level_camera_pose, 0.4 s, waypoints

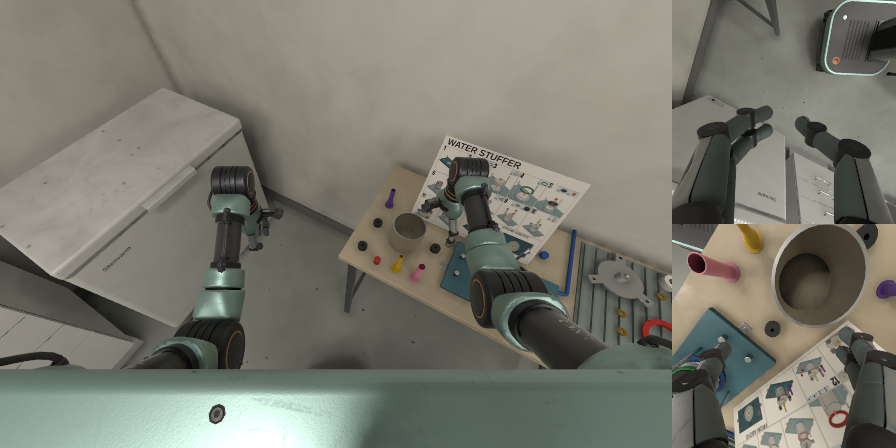R 316 715 453, 0 100 0, -32 0 95, 119, tips 0 -68 146, 12 68 147, -12 67 147. L -211 662 374, 0 100 0, -1 0 -100, 24, tips 0 21 145, 12 -20 146, -12 -20 147. Base. Head 0 57. Camera 1654, 0 84 54, 100 0 0
R579679363500600500468500595119t500500500i500500500m500500500 L447666343500600500499500400024t500500500i500500500m500500500 B500500500 E500500

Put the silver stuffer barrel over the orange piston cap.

R561679368500600500482500598119m500499500 Lt500499500
